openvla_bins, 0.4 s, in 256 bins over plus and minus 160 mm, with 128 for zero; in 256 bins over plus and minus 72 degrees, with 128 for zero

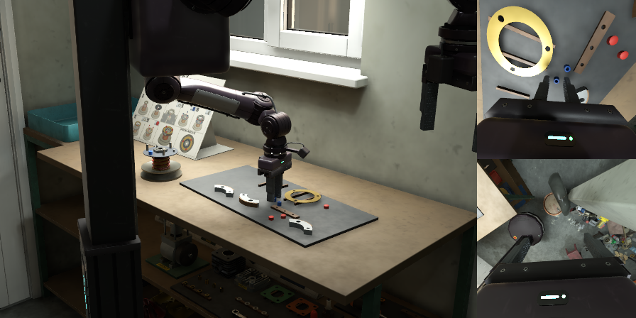R 315 -39 889, 0 95 31, 33 30 -90, 110. L 102 105 1731, -1 95 31, -57 25 -78, 28. Base. Camera 1466, 0 -95 -31

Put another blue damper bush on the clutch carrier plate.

128 128 128 128 128 128 255 128 131 129 128 128 128 0 128 128 128
